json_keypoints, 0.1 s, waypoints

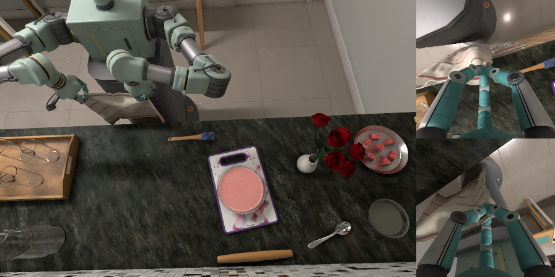R 308 -128 1117, -20 0 -98, -85 -50 18, 0, tips 0 -6 148, 6 2 148, -7 6 149. L 309 122 1116, -20 -1 -98, -19 98 3, 0, tips 0 8 147, 8 -3 147, -5 -6 147. Base. Camera 806 382 1899, -36 -3 -93, 3 100 -4
{"right": {"points": [332.6, -128.3, 1234.4, 316.7, -123.0, 1115.1, 299.7, -133.0, 1118.7], "thumb": [0.0, -5.6, 147.9], "index": [6.1, 2.4, 148.5], "middle": [-7.5, 6.3, 149.0]}, "left": {"points": [333.1, 123.0, 1233.6, 306.7, 132.1, 1116.4, 310.4, 112.5, 1115.8], "thumb": [0.0, 7.8, 147.1], "index": [8.2, -2.8, 147.3], "middle": [-4.7, -5.8, 147.0]}, "base": [0.0, 0.0, 0.000]}

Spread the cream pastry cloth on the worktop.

{"right": {"points": [387.8, -141.6, 1174.9, 406.6, -123.3, 1053.6, 352.1, -154.8, 1056.8], "thumb": [0.0, 22.6, 127.8], "index": [-28.7, -16.4, 116.7], "middle": [28.6, -16.4, 116.5]}, "left": {"points": [388.2, 114.5, 1174.0, 374.0, 138.6, 1054.0, 385.5, 84.0, 1054.6], "thumb": [0.0, -18.6, 128.7], "index": [-25.2, 14.7, 118.6], "middle": [25.9, 15.1, 118.2]}, "base": [0.2, -0.4, 0.000]}
